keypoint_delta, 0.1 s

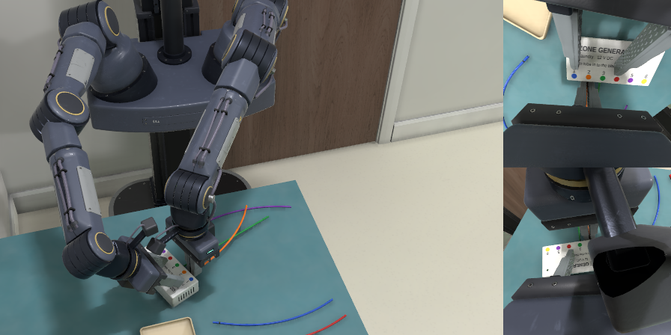R -141 1142 873, 54 74 41, 61 0 -80, 49. L -93 1165 900, 1 100 1, -66 0 75, 3. Camera 1193, 1 70 72, 100 -2 0

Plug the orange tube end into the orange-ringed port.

R501506501496501503502502496 L497500497501500493495500500
